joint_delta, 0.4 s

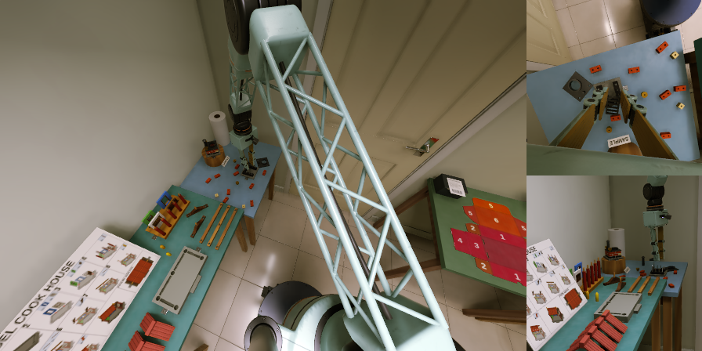R joints -42 60 91 -3 33 -21, 642 548 107, -4 -8 -100, -92 40 1, 32. Torso joints 255. Camera 47 235 944, 53 20 -82, 35 -94 0

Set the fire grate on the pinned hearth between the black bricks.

R515519522425460327492
